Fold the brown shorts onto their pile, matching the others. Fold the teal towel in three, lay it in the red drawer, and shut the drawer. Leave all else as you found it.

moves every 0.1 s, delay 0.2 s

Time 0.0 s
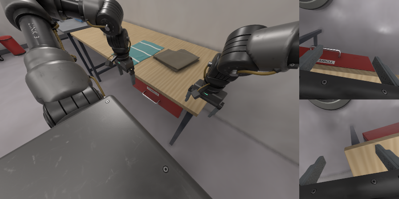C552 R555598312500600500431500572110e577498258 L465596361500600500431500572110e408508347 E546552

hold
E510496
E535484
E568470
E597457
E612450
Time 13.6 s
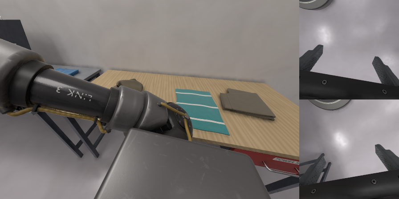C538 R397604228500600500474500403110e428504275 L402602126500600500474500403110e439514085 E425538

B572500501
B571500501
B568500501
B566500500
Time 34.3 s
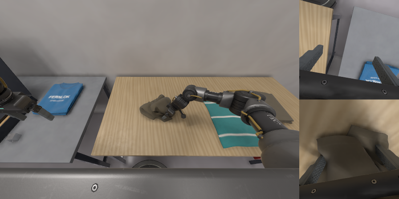C552 R533672348476595519439500421110e603587311 L379596295500600500400500500110e349508246 E500552

hold
R499509502
R500499503
R500489505
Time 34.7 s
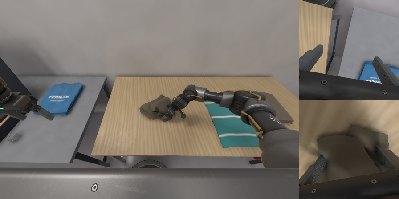C552 R533672348476595519439500421110e603587312 L379596296500600500400500500110e349508246 E500552

R501481504
R502485501
hold
hold
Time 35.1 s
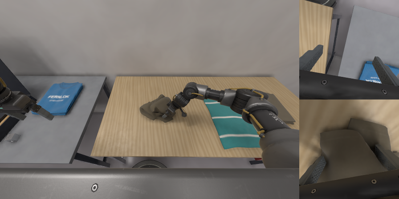C552 R533666348476595519439500421110e604583310 L379596295500600500400500500110e350508244 E500552

hold
hold
hold
hold
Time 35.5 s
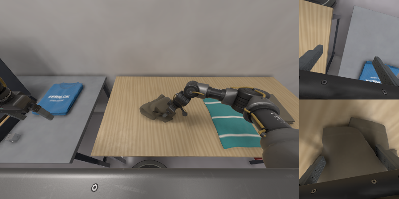C552 R534666348476595519439500421110e604584311 L379596295500600500400500500110e349508244 E500552

R501504501500500500495
R502509503500500500480
R501507502
hold
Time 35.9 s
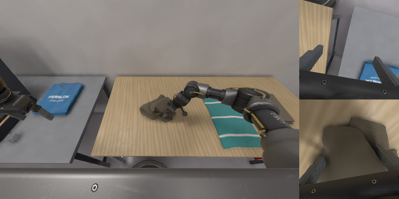C552 R534667349476595519439500421105e604585311 L379596295500600500400500500110e349508245 E500552

hold
R501500500500500500490
R501500500500500500490
R500501500500500500492
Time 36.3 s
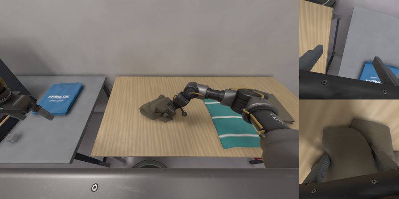C552 R534668349476595519439500421083e604585311 L379596295500600500400500500110e349508244 E500552

hold
hold
R500500500500500500503
R500500500500500500490
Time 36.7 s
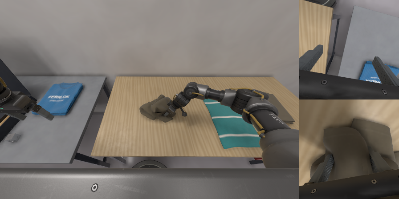C552 R534669349476595519439500421072e604585310 L379596295500600500400500500110e349508244 E500552

R500500500500500500490
R500500500500500500490
R500500499500500500491
R500500499500500500496
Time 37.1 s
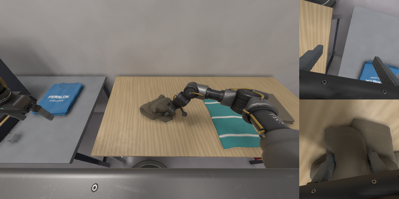C552 R534669349476595519439500421063e604585310 L379596295500600500400500500110e349508244 E500552

hold
R500500500500500500490
R500500500500500500490
R500500500500500500490
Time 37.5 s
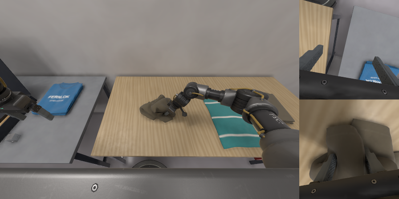C552 R534669349476595519439500421059e604585310 L379596295500600500400500500110e349508244 E500552

R500500500500500500490
hold
hold
R500500500500500500490
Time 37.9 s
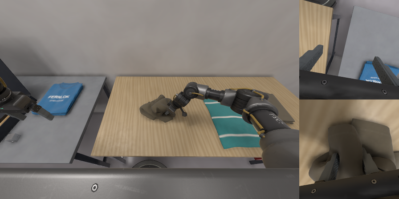C552 R534669349476595519439500421045e604585310 L379596295500600500400500500110e349508244 E500552

R500500500500500500490
R500500500500500500492
hold
hold
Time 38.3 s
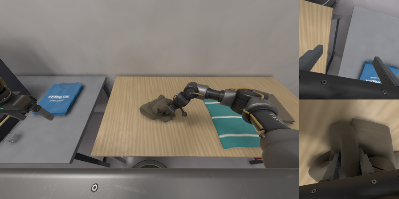C552 R534668349476595519439500421035e604585310 L379596295500600500400500500110e349508244 E500552

hold
R501500500500500500490
R501500500500500500490
R500500499500500500494
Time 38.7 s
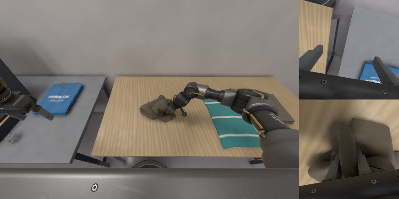C552 R534668349476595519439500421019e604585310 L379596295500600500400500500110e349508244 E500552

hold
hold
R500501500500500500493
R500501500500500500493
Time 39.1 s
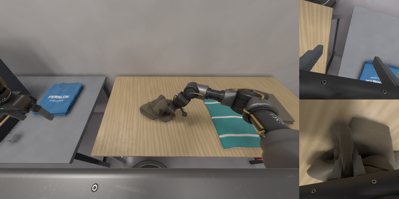C552 R534668349476595519439500421015e604585310 L379596295500600500400500500110e349508244 E500552

R501501500500500500495
R501501500500500500495
R500501500500500500495
hold
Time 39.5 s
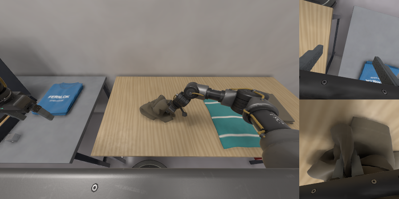C552 R534668349475595519439500421009e605585310 L379596295500600500400500500110e349508245 E500552

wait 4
R503489500500501501500
R506476499
R507470499501502502500e513482500
R507470498502502502500e514482499
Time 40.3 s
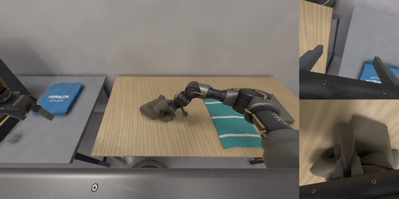C552 R535663348475595520438500422009e607582310 L379596295500600500400500500110e349508244 E500552

R506470498502502502500e513484498
R506470498501502502500e512484498
R506470498501502502500e511483498
R506470498501502502500
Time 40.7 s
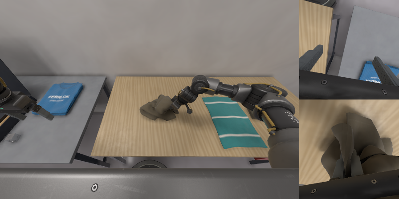C552 R538650348473593523435500424009e613575309 L379596295500600500400500500110e349508244 E500552

R507469499501504502500
R509468499502505502500
R510467499502505502500
R510467499502505502500
